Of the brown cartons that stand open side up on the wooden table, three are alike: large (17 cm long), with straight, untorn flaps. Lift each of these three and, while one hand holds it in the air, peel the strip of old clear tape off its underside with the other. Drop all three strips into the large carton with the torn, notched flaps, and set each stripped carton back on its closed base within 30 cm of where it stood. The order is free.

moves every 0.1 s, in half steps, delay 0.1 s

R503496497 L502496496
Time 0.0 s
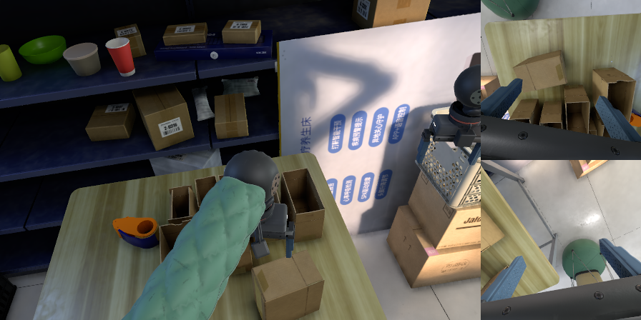C543 R615660404500600500599500485110e729624351 L496654343500600500401500515110e449605225

R503494497 L502494496
R500484497e491492505 L502484499e496488514
R500472497e491478505 L502470499e496474514
R502458496e491466505 L502458496e496462514
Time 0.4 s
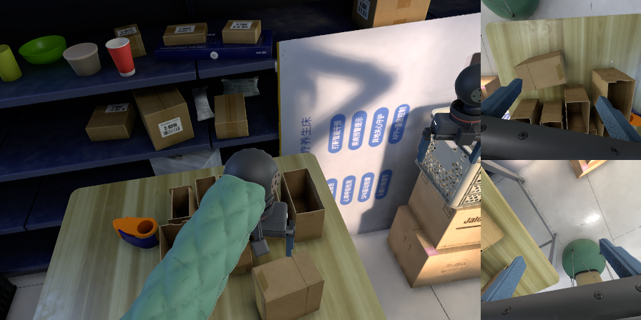C543 R615658404500600500599500485110e729624351 L496652343500600500401500515110e449605225

R502450496e491462505 L502450496e497458513
R503446497e489460506 L503446497e497456515
R502446499e489458506 L502446499e497454515
R502452499e491460505 L502452499e496456514
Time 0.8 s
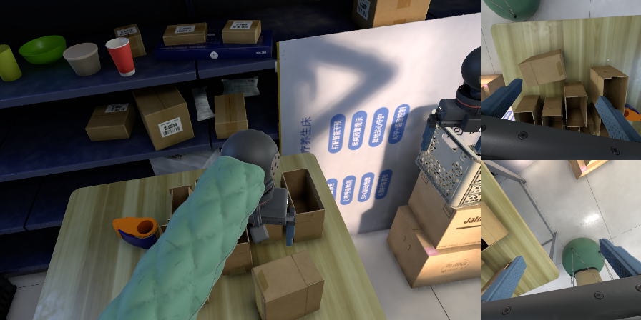C543 R616648404500600500599500485110e729615351 L496642343500600500401500515110e449596225

R500456497e491464505 L500454497e496460514
R502454496e491464505 L502452496e496458514
R502454496e492462506 L502452496e496458514
R503454497e492460506 L503454497e496456514
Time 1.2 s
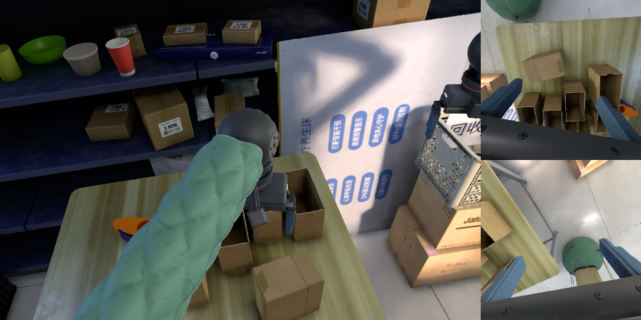C543 R615639404500600500599500485110e729605351 L496633343500600500401500515110e449587225

R503452497e491460505 L503452497e497454515
R503454497e491462505 L503456497e497458515
R502456496e491464505 L502458496e496460514
R502458496e491464508 L502458496e496460514
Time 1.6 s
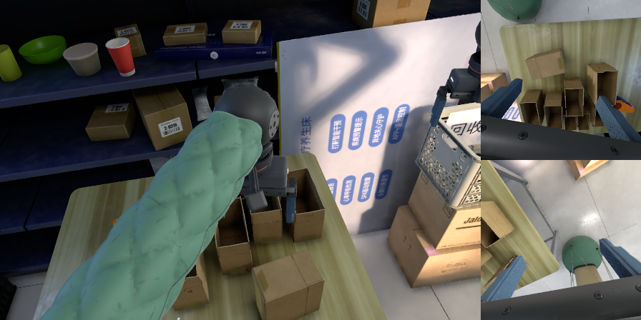C543 R616629404500600500599500485110e729594351 L496623343500600500401500515110e449575225

R500456497e489462506 L500452497e496456514
R502456499e491462508 L502454499e497456515
R503468497e493470508 L503468497e494462515
R503480497e492484506 L503482497e494478515
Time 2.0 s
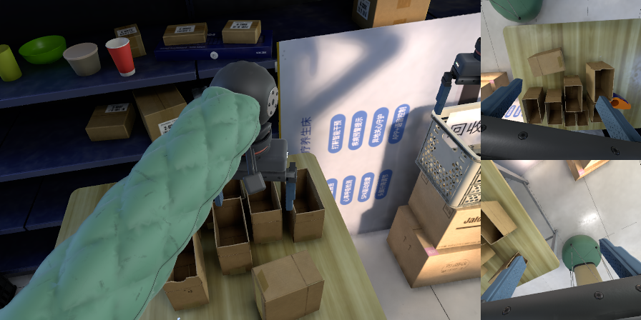C543 R615622404500600500599500485110e729587351 L496615343500600500401500515110e449568225

hold
hold
hold
R502496496 L502494496
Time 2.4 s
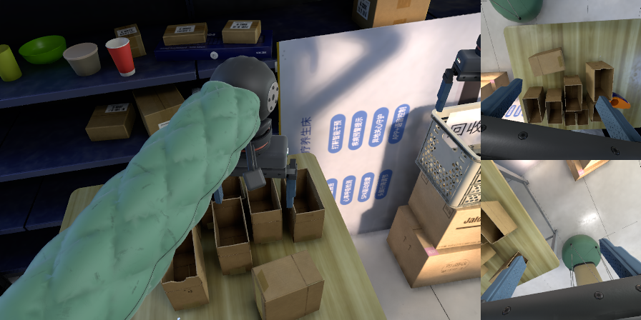C543 R615620404500600500599500485110e729585351 L496614343500600500401500515110e449566225

hold
R497500497508498501460 L498514504500508500460
R487506503522496505460 L491548520500524500460
R477512506532494508460 L484574534500536500460
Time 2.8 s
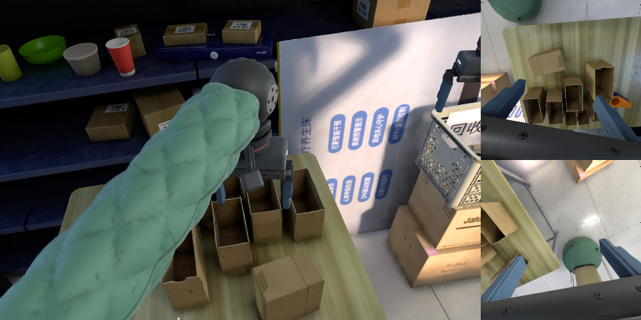C543 R615621404500600504599501486110e729584351 L495617344500600500402500519091e449566226

R474514509535492508460 L479582538500538500460
R475512507536492507479 L479582538501538502463
R478510505536494507500e506498498 L482578535503540500500
R478508502538494508500e504500499 L485576533503540500500
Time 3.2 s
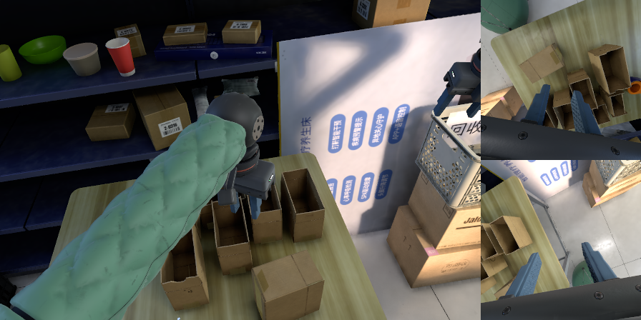C543 R609625406494596528599509493061e732585350 L491635352500600499411500545033e441578235

R478508502538492508500e503504500 L484578534501540502500
R477510503535492508500e498508504 L483580537501538502500
R474510506535492508500e497508505 L480580539500538500500
R474510506535492508500 L479580538500538500500
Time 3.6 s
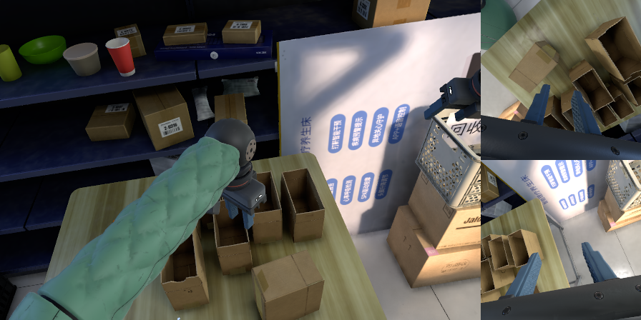C543 R604627407487584552599515501061e734584349 L487652360500600500428500569033e436587243

R475508505536494507500 L481580536501538502500
R476506502536494507500 L482578535501538502500
R474506500538492508500 L482580535501538502500
R477506500535492508500e490522513 L482578535501538502500
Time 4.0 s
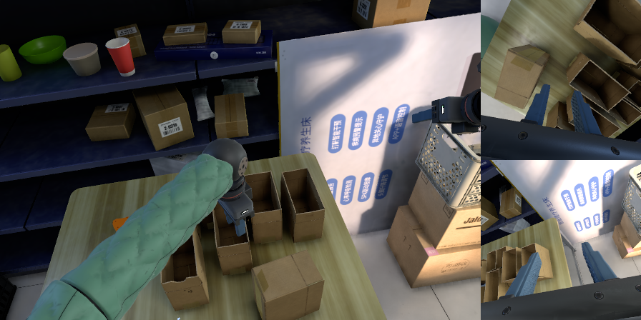C543 R598629409480567571598519510061e734585350 L482670369500600500450501587033e433596252

R477506500535492508500e486524514 L482580538502538499500
R476506502536492507500e485528517 L481580536502540499500
R474508503536492507500e481538521 L479580538501540502500
R482502499529494507500e484534518 L486562527501530502500
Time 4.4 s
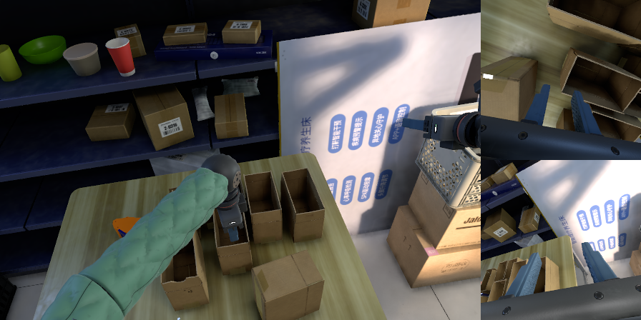C543 R592632410472546584596519521061e733590352 L478688377501600500477500597033e431605260

R493500498 L494528512
L500500500501504502500
hold
hold
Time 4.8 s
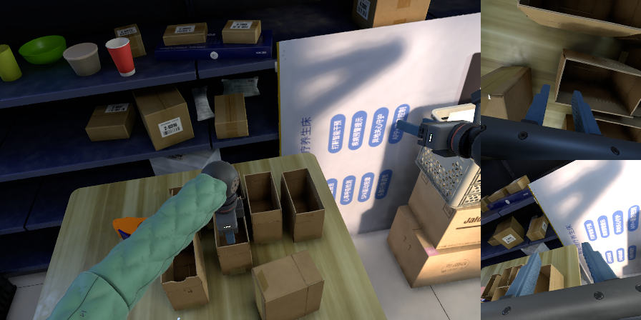C543 R590632410469537588595520525061e732593353 L476694380500600500487500599033e430610265

hold
hold
R502496499 L502496499
hold
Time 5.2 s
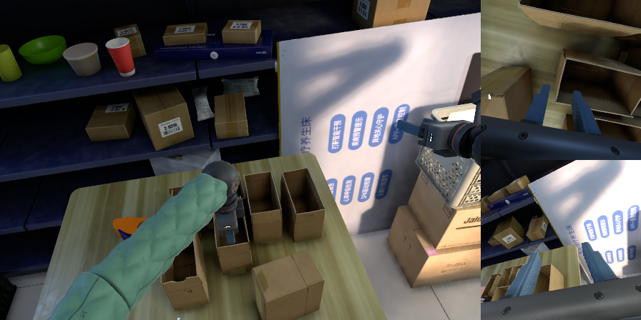C543 R590632410470537588595520525061e732593353 L476694380500600500487500599033e430610265

R503494495
L502494496
hold
R500498497503500500500 L502502499
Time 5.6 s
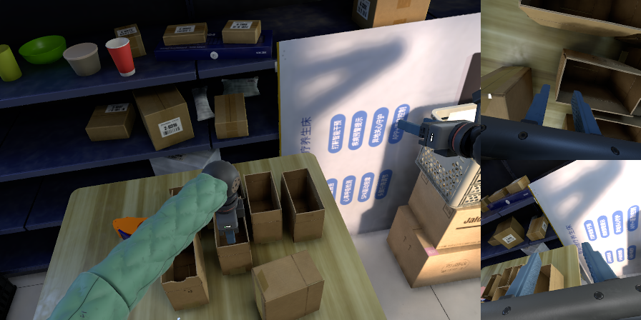C543 R591632410470537588595520525061e732593353 L476693380500600500487500599033e431610265

R492502499515498503500 L505532496
R482504499528494506500 L506564495
R474506500535492508500e476544522 L506576495
R474506500536492507500e474544521 L503570497
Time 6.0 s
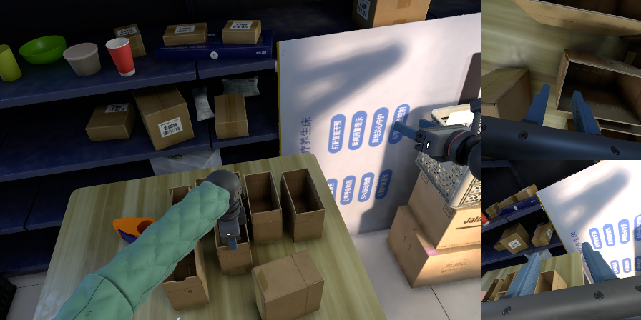C543 R587633410466522591593519531061e730599356 L477705379500600500487500599033e430613267

R476504496538494508500e472552523 L502568496
R478504495538494508500e476554522 L502564496
R478504495536492507500e472552520 L502562496
R479504496533492506500e471550518 L503558497
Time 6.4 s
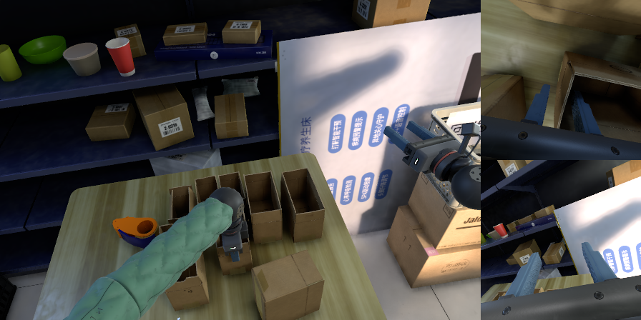C543 R582635410460495592591514540061e726608360 L477720379500600500486500599033e430618271

R486502496522496505500e480534514 L503536497
hold
L500496497
L502494496500502500467
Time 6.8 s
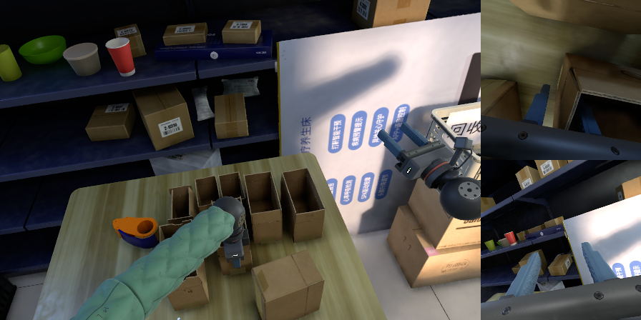C543 R579635410459486590590512543061e725611361 L477725379500600500487500599033e430620272

hold
hold
R502498499
hold
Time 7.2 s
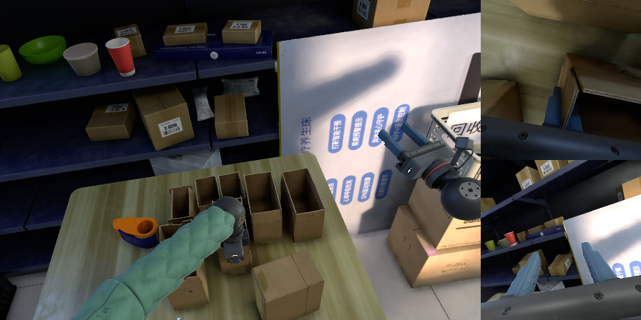C543 R580635410459486590590512543061e724611361 L477725379500600500487500599002e430620272

hold
L500488497
R500494497504500502500 L500450497
R497494497507498502500 L502408499
R496494498508498501500 L502384499
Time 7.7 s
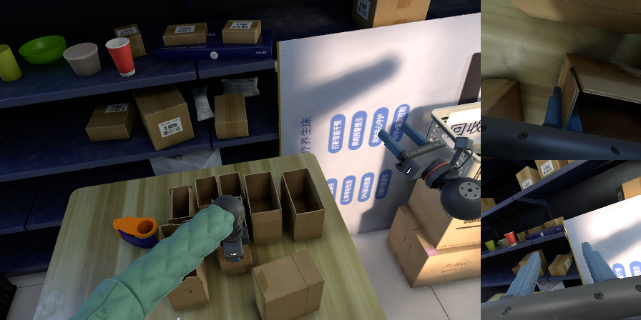C543 R579635410459484590590512543061e724612361 L477718379500600500487500599002e430616269

R496494498510498502500 L503380497
R496494498510498502500 L502382499
R496496498510498502500 L506384501500498500500
R494494499508500504500 L511390504
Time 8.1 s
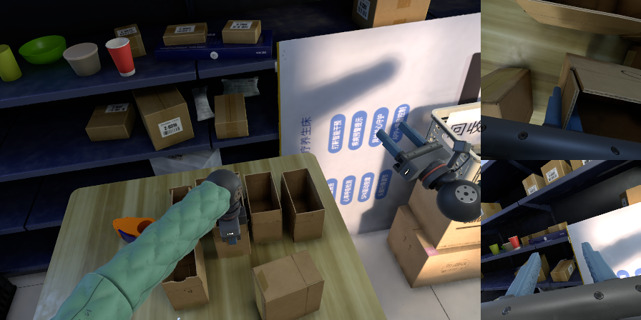C543 R578634410458478588589510545061e723615362 L477694379500600500487500599002e431609265

R494496499508500504500e482508507 L518390506502496499500
R496494498508498501500 L528396509502494499500
R497492497508498501500 L536400512500492500500
R499494498510498502500 L546402519500492500500
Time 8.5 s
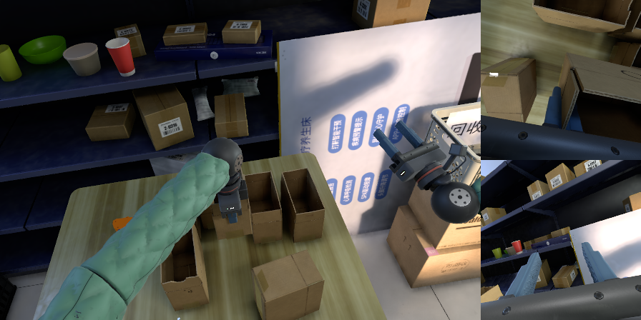C543 R577634411458472586588509546061e722615362 L481675381501600500484500599002e431610264

R497496500510500502500 L553408521500490500500
R497496500507500502500 L557418523500490500500
R495494497507498502500 L559424525500488500500
R497494497507498502500 L549440519500490500500e529624613
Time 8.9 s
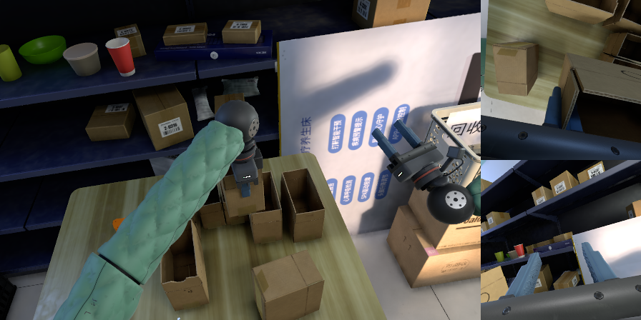C543 R576634411458467584588507547061e721617363 L491656386501600500478500597002e431627277

R499494496 L537458514500494500500e528580585
R501494494504500502500 L529468507501496502500e520540556
R501494494 L525472505500496500500e517514546
R499496496503500500500 L523472507500496500500e513496538
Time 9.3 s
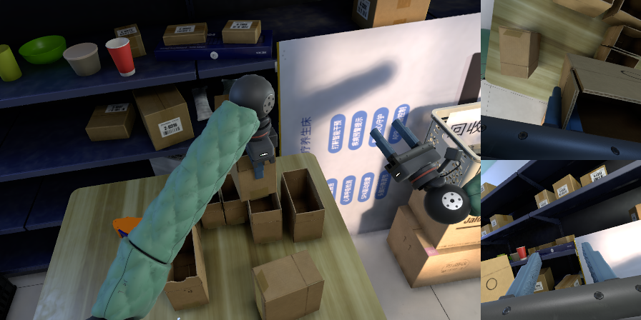C543 R575633411457463583587507548061e720618363 L499647389501600500472500596002e435643293

R499496498503498500500 L525472508500496500500e512490537
R499496498503498500500 L523472510501494502500e511484532
R502496499503500500500 L525470508e511480532
R500494497504500502500 L526468507502496499500e511476530
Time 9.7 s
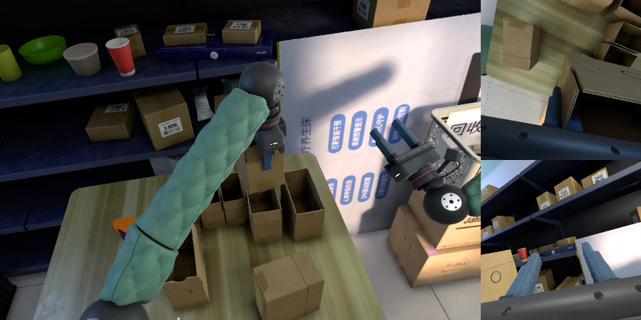C543 R575633411457462582587506549061e719618363 L504641392500600500468500595002e437638301

L526468507502494499500e510478528
R499494496503500500500 L525466508e511476530
R500498497503500500500e490502503 L525468508500496500500e512478531
R499498498504500502500e490508503 L528468509500494500500e512474534
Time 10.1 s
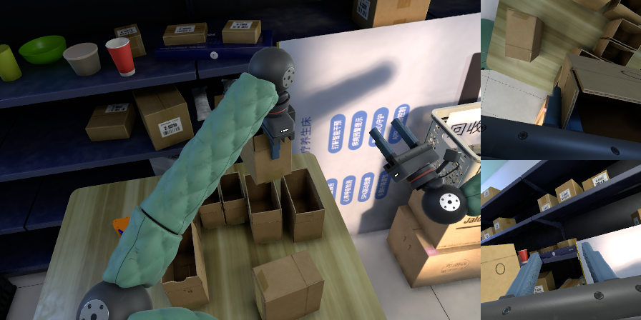C543 R574633411457460581587505549061e718618364 L509635394500600500466500594002e439633305

R499496498504500502500e490514503 L532462510500494500500e515470537
R500494497504500502500 L537454514502494499500e520462538
R500496497506498501500 L540452514503492500500e521460539
R499496496506498501500 L543448514501490502500e524460542
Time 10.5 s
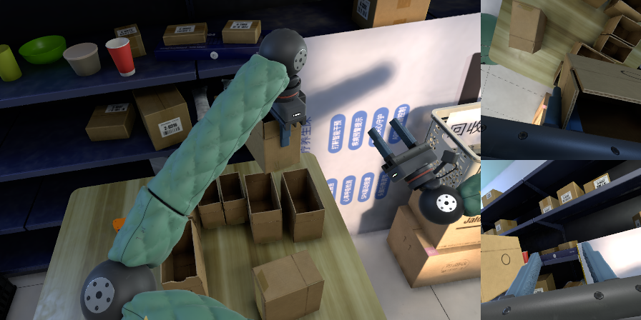C543 R574633411457457580587505549061e718619364 L516627397501600500461500592002e442625312

R497492497506500501500 L551440518500490500500e532452552
R497496497507500502500 L559432522500490500500e538442557
R497494500508498504500 L568428527502490499500e544426554
R496496498508498504500 L576432531502490499500e549416551
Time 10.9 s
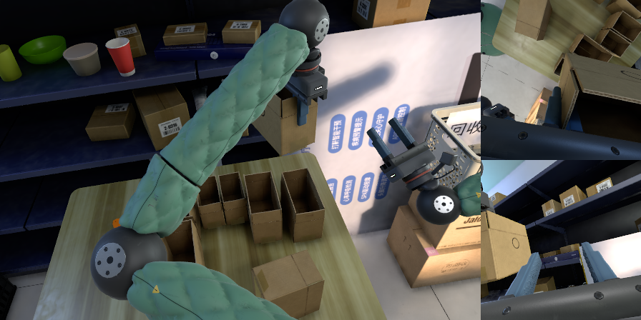C543 R573633411457453577587503550061e716620364 L526615402500600500455500589002e449612321

R495492497508498501500 L585440534503490500500e556408550
R496492495508498501500 L587456535501492502500e559418550
R496494495510498502500 L595470538e564428554
R495494497510500502500 L598484542502498499500e568450561
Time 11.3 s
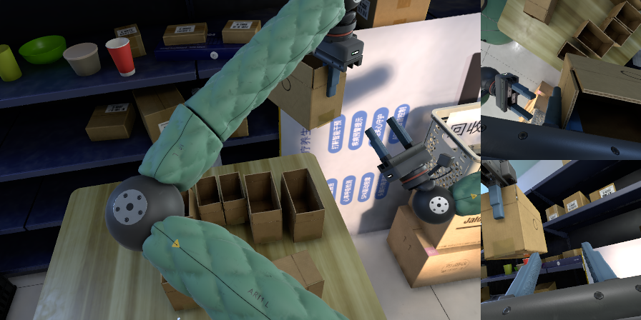C543 R572632411457448574586502551061e715621365 L544604410500600500449500586002e460594331

R493494498510500502500 L602492543e574464569
R496496498507498502500 L601498542e574476569
R499496498504498502500 L570498526
L528496506
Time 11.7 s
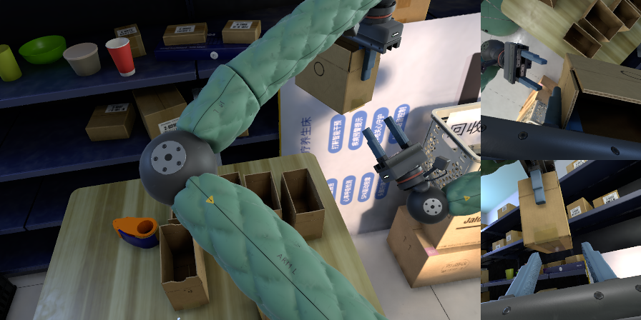C543 R570632411457443570585500552061e713622365 L562604419500600500448500586002e471588340

hold
R499494493 L497494493
R502496496
L504496499
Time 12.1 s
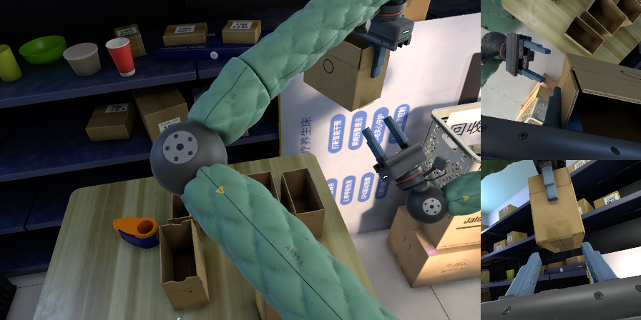C543 R570631411457443570585500552061e713622365 L565604419501600501449500586002e473588342

R506498501 L507496499
R507498499 L509496498
hold
R502496496
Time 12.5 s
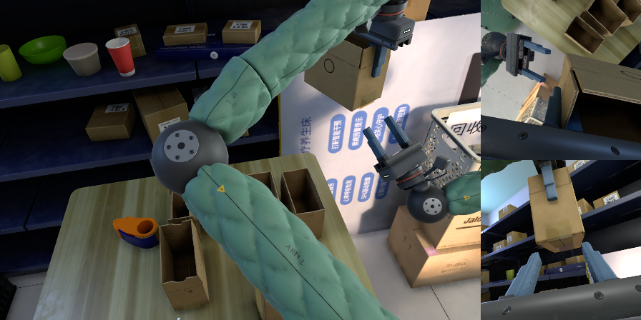C543 R571632412457443570585500552061e713622365 L566604420500600500448500586002e474587342

hold
hold
R486474524e475494505
R471452550e464484506
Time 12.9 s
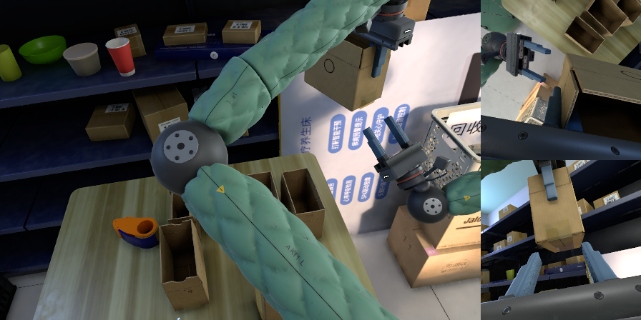C543 R570631412457443570585500552061e712621365 L565604420501600501448500586002e473587342

R471454544e468486505
R485474523e480498504
R498488507
hold
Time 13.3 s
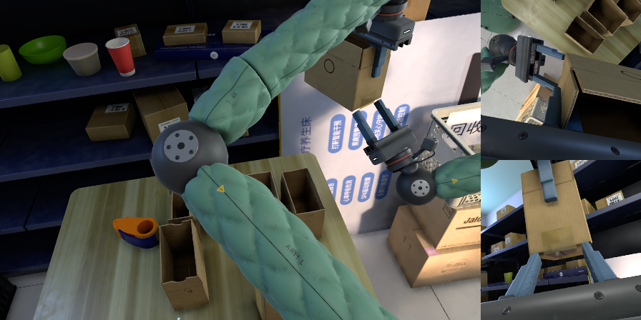C543 R565624420457443570585500552061e709618366 L565604420501600500449500586002e474587342

hold
L503496497498500501500
R499498498500500500460
R500498497500500500460
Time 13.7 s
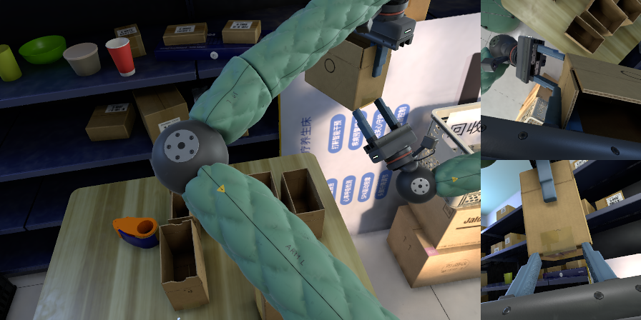C543 R565624420457443570585500552061e708618366 L566603420500600500448500586002e474587342

R500496497500500500460 L502496496
R503494497501500502490
R503502497508500504490
R503518497519500511490
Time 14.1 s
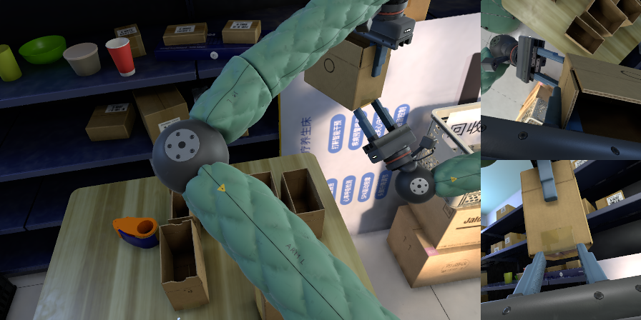C543 R565624421457443570585500552047e708618366 L566603420500600500448500586002e474587342

R501532502525500515500e460562511
R497536505525500518500e448562512
R493534511527500517500e442564511
R490534516527500517500e438566509 Le506502508
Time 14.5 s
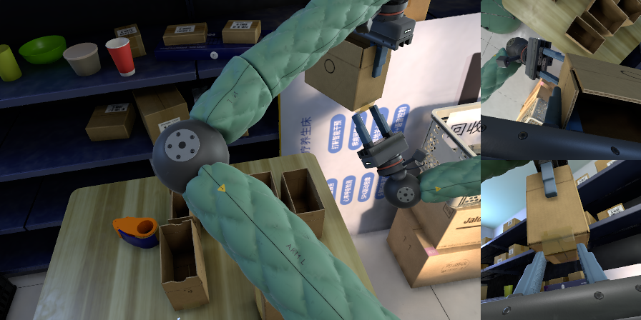C543 R565629421463428559585499552047e703627368 L566604420501600500448500586002e474587342

R491526515519500513511e445550506
Re468532502
R504498499503502503500 Le506504508
R505498496
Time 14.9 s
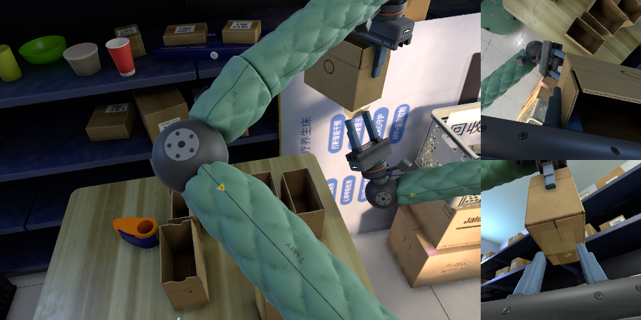C543 R562635425469418548585499552047e694634369 L565604420500600499449501586002e474587342

hold
hold
R493488508496500498500
R483474527492500496500e478492502
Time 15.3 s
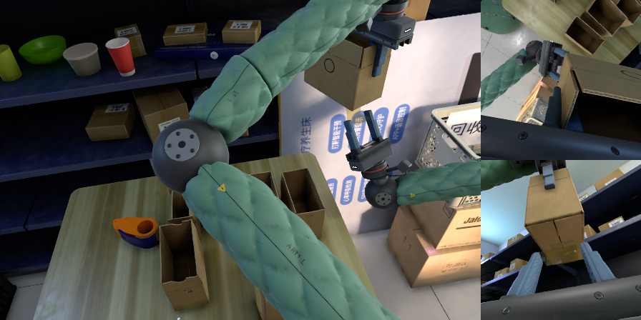C543 R563635425470418548586500552058e694636369 L566603420500600500448500586002e474587342

R482468532487500493500e484482503
R488478520483500488500e500480500 Le506506511
R500488503485500491500e507490499
R503496497
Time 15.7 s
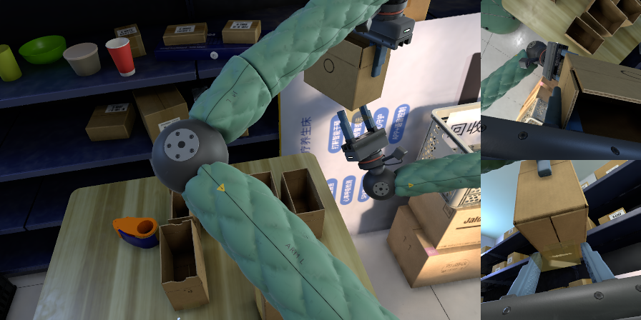C543 R559631430466424555586500552058e694631369 L565603420500600500448500586002e474587342

hold
R500498497499500498500
R500496497499500498460
R502496496500500500460
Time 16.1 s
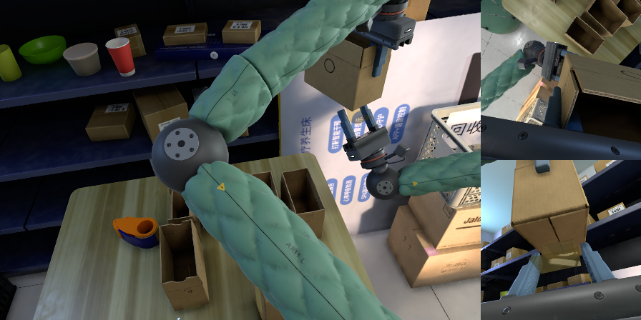C543 R559631430465427558586500552058e695630369 L566604420500600500448500586002e474587342

R502496496501500502460
hold
hold
hold
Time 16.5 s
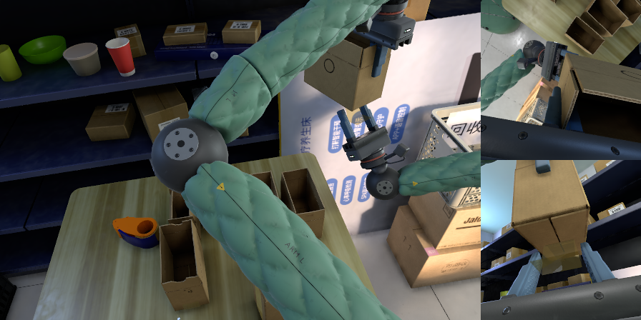C543 R559631430465426558586500552058e695630369 L566603420500600500448500586002e474587342

hold
R503496497500500500460
R503496497500500500490
R503496497500500500490
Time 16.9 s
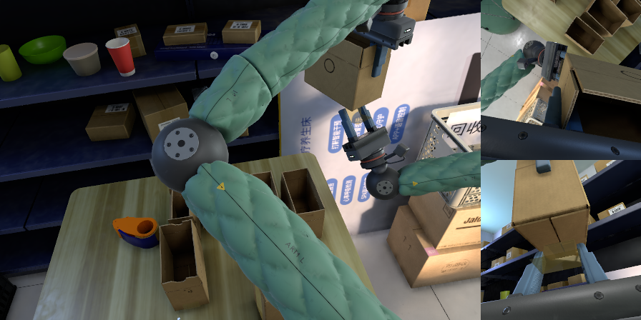C543 R559631430465427558586500552047e695630369 L566604420500600500448500586002e474587342

R497512505499500498490
R489540519496500498500e471530503
R481564531495500497500e458546503
R481570534493500495500e460548501
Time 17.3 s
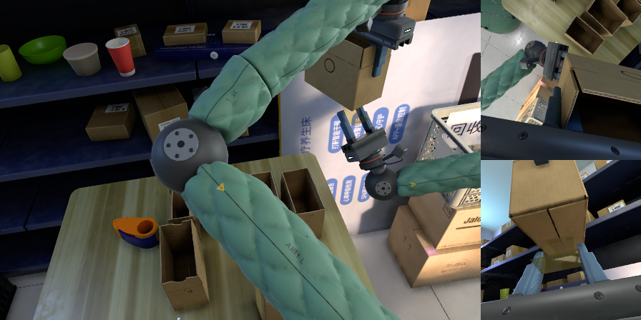C543 R557636433464428559585499552047e691634369 L566604419500600499449501586002e474588342

R482568532492500496500e462550500
R483570529492500496500e460552499
R485572523487500493500e466546499
R493572513480500488500e486530499
